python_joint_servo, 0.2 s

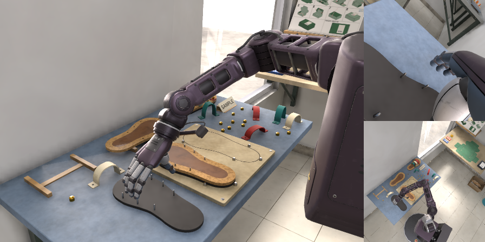R joints 83 50 -110 103 104 -33 -38, 450 -97 47, 0 3 -100, 21 98 3, 81, tips 12 -25 95, 18 103 96, 3 103 97, -10 104 93, -24 100 76. Torso joints 717. Base. Camera 120 418 513, 41 -80 -44, -89 -46 2
arm.servo_j([1.443, 0.869, -1.911, 1.804, 1.808, -0.575, -0.663])
arm.gripper.move(0.081)
arm.move_thumb(0.012, -0.025, 0.095)
arm.move_index(0.018, 0.103, 0.096)
arm.move_middle(0.003, 0.103, 0.097)
arm.move_ring(-0.010, 0.104, 0.093)
arm.move_little(-0.024, 0.100, 0.076)
torso.move(0.717)
base.move(0.000, 0.000, 0.000)

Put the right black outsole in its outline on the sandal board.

arm.servo_j([1.394, 0.859, -1.918, 1.775, 1.780, -0.537, -0.676])
